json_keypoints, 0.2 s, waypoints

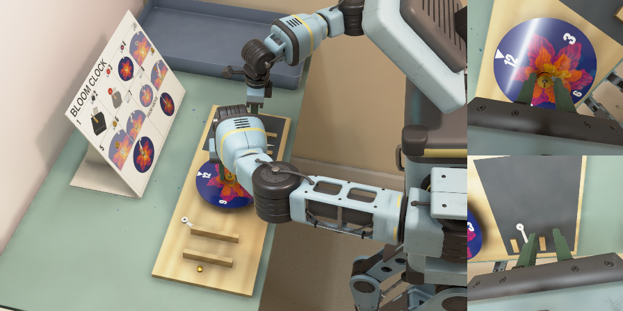R 483 -291 885, 0 0 -100, 15 -99 0, 29. L 500 -63 865, 0 0 -100, -96 -26 0, 32. Base. Camera 301 901 2031, 13 -66 -74, -97 -23 3
{"right": {"points": [483.6, -291.0, 1005.3, 479.6, -267.2, 885.3, 487.0, -315.1, 885.3]}, "left": {"points": [500.1, -62.5, 984.7, 474.8, -69.8, 864.7, 525.4, -56.1, 864.6]}, "base": [0.0, 0.0, 0.000]}

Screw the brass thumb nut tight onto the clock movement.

{"left": {"points": [500.1, -62.4, 984.7, 489.3, -65.8, 864.7, 510.8, -59.9, 864.7]}, "base": [0.0, -0.2, 0.000]}
